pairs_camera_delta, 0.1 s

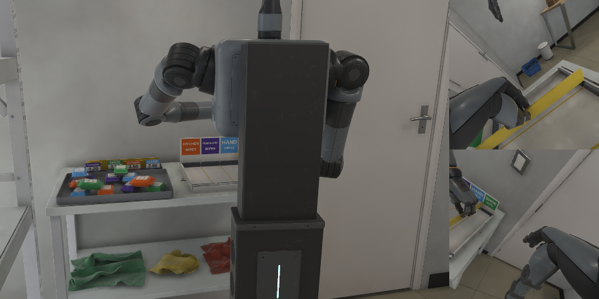R 386 -108 1550, -2 97 24, -10 -24 97, 96, tips 17 -13 122, 29 106 123, 6 107 125, -18 107 121. L 97 36 1685, 5 97 25, -97 11 -20, 0, tips 16 -40 123, 24 -55 124, 6 -54 124, -13 -42 57. Base. Camera 511, 2 -97 -24

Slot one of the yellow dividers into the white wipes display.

R: position x=+0 y=+0 z=+0 | L: position x=+0 y=+9 z=+2 rotation rx=+0.1 ry=+0.0 rz=+0.0 grip=+1 thumb thumb_x=+3 thumb_y=-21 thumb_z=-10 index index_x=-1 index_y=+12 index_z=-5 middle middle_x=+0 middle_y=+12 middle_z=-6 ring ring_x=+0 ring_y=+0 ring_z=+0 | base forward=+0 left=+0 turn_left=+0.0
